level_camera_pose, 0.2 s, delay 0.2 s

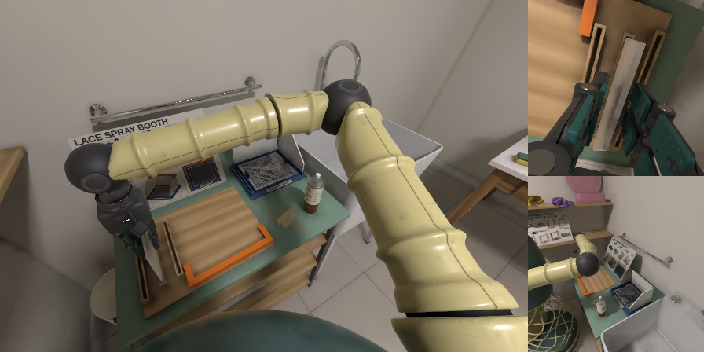R -293 459 260, -5 100 -3, -85 -5 -52, 26. Base. Camera 600, 0 68 73, 100 0 0
R427615315495600497415495448026 B500500500

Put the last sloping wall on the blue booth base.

R427615315495600498415495447000
